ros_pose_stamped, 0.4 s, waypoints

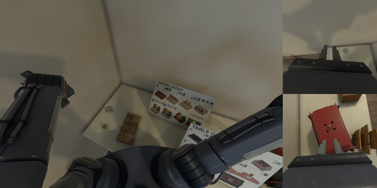R 22 -819 232, -28 -47 -84, -86 50 1, 24. L 348 327 418, 39 48 -79, 77 -64 0, 17. Base. Camera 47 -11 790, 63 -7 -77, -11 -99 0
right_pose: {position: {x: 0.0223, y: -0.8191, z: 0.2322}, orientation: {x: 0.479, y: -0.830, z: 0.141, w: 0.250}}
right_gripper: {position: 0.0242}
left_pose: {position: {x: 0.3478, y: 0.3271, z: 0.4178}, orientation: {x: -0.856, y: -0.401, z: -0.295, w: 0.141}}
left_gripper: {position: 0.0174}
base: {forward: 0.0000, left: 0.0000, turn_left: 0.000}

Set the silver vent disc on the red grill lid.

right_pose: {position: {x: 0.1040, y: -0.6912, z: 0.2535}, orientation: {x: 0.493, y: -0.819, z: 0.133, w: 0.260}}
left_pose: {position: {x: 0.3481, y: 0.3269, z: 0.4179}, orientation: {x: -0.856, y: -0.401, z: -0.295, w: 0.140}}
